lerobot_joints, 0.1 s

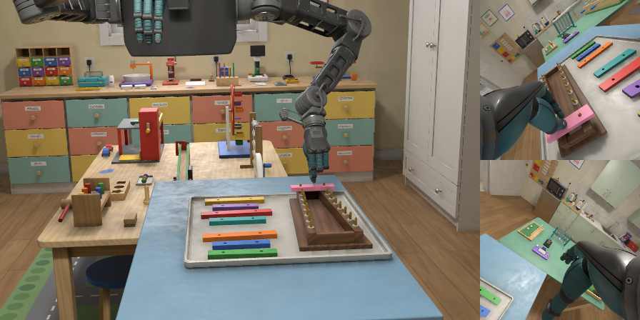R joints 90 20 -71 86 56 -91 60, 625 -28 498, 0 0 -100, 100 0 0, 96, tips 15 -12 123, 21 106 124, 4 106 125, -13 107 122. L joints -63 62 7 132 -5 -37 67, 278 356 91, 3 1 -100, -100 -1 -3, 0, tips 15 -38 124, 16 -57 126, 6 -44 74, -10 -40 66. Torso joints 455. Camera 1924 67 555, -97 5 -24, 6 100 -2
{"right_j1.pos": 90.3, "right_j2.pos": 20.2, "right_j3.pos": -71.3, "right_j4.pos": 85.9, "right_j5.pos": 55.7, "right_j6.pos": -91.2, "right_j7.pos": 59.5, "right_grip.pos": 100, "right_thumb_x.pos": 14.9, "right_thumb_y.pos": -12.0, "right_thumb_z.pos": 123.1, "right_index_x.pos": 21.1, "right_index_y.pos": 105.6, "right_index_z.pos": 124.2, "right_middle_x.pos": 3.9, "right_middle_y.pos": 106.3, "right_middle_z.pos": 125.3, "right_ring_x.pos": -12.6, "right_ring_y.pos": 106.7, "right_ring_z.pos": 121.6, "left_j1.pos": -62.5, "left_j2.pos": 62.4, "left_j3.pos": 7.2, "left_j4.pos": 131.6, "left_j5.pos": -5.2, "left_j6.pos": -37.3, "left_j7.pos": 66.6, "left_grip.pos": 0, "left_thumb_x.pos": 15.0, "left_thumb_y.pos": -38.0, "left_thumb_z.pos": 124.4, "left_index_x.pos": 15.9, "left_index_y.pos": -56.9, "left_index_z.pos": 125.7, "left_middle_x.pos": 6.5, "left_middle_y.pos": -43.7, "left_middle_z.pos": 74.5, "left_ring_x.pos": -9.8, "left_ring_y.pos": -40.0, "left_ring_z.pos": 65.8, "t1.pos": 455.0}

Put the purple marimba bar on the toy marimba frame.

{"right_j1.pos": 90.3, "right_j2.pos": 20.2, "right_j3.pos": -71.3, "right_j4.pos": 85.9, "right_j5.pos": 55.7, "right_j6.pos": -91.2, "right_j7.pos": 59.5, "right_grip.pos": 100, "right_thumb_x.pos": 14.9, "right_thumb_y.pos": -12.0, "right_thumb_z.pos": 123.1, "right_index_x.pos": 21.1, "right_index_y.pos": 105.6, "right_index_z.pos": 124.3, "right_middle_x.pos": 3.9, "right_middle_y.pos": 106.3, "right_middle_z.pos": 125.3, "right_ring_x.pos": -12.6, "right_ring_y.pos": 106.7, "right_ring_z.pos": 121.6, "left_j1.pos": -62.5, "left_j2.pos": 62.4, "left_j3.pos": 7.1, "left_j4.pos": 131.6, "left_j5.pos": -5.2, "left_j6.pos": -37.3, "left_j7.pos": 66.6, "left_grip.pos": 12, "left_thumb_x.pos": 15.0, "left_thumb_y.pos": -26.4, "left_thumb_z.pos": 124.4, "left_index_x.pos": 14.9, "left_index_y.pos": -67.5, "left_index_z.pos": 125.7, "left_middle_x.pos": 6.5, "left_middle_y.pos": -43.8, "left_middle_z.pos": 74.6, "left_ring_x.pos": -9.8, "left_ring_y.pos": -39.9, "left_ring_z.pos": 66.2, "t1.pos": 455.0}
